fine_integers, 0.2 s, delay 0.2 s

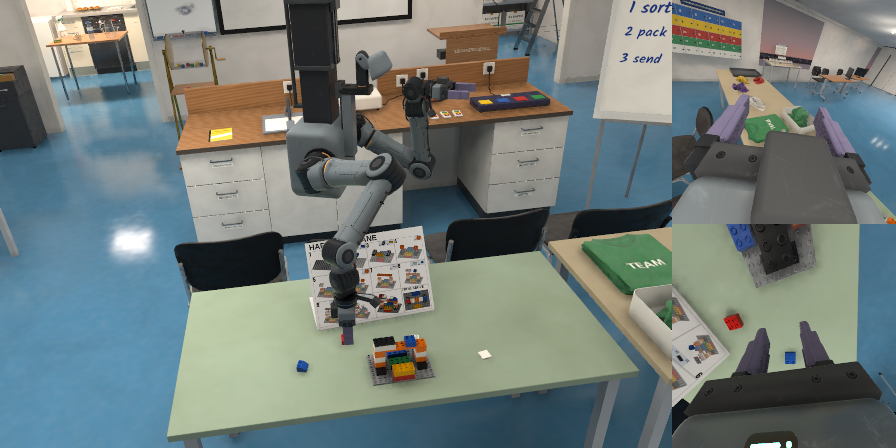R 252 -641 900, 1 0 -100, 28 -96 0, 44. L 518 127 1422, 99 -15 2, -16 -99 3, 94. Base. Camera 636 -1854 2014, -27 82 -50, 96 28 -6
25239,-64081,89951,-31084,-4409,-117,4369,51799,12721,142158,21114,-1355,21433,9400,0,0,0

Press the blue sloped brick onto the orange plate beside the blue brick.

16180,-66098,86058,-31299,-2755,-78,4369,51800,12718,142133,21121,-1350,21434,9400,3,0,1
